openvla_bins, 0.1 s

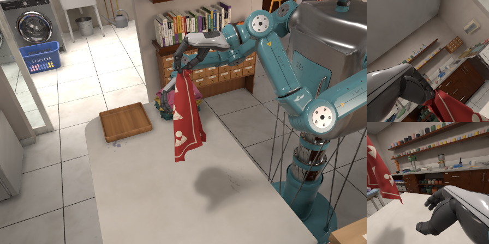R -25 -58 1166, 37 91 -21, -89 28 -35, 45, tips 15 17 125, 22 77 125, 4 77 126. L -3 -148 777, -51 71 49, 85 31 43, 0, tips 15 -41 124, 16 -56 125, 3 -53 124. Base. Camera 899, -7 -79 -61

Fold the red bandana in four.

131 128 123 124 136 131 166 128 128 128 128 128 128 128 128 128 128 128 128 128 128 128 0 128 128 128 128 128 128 128 128 128 128 128 128
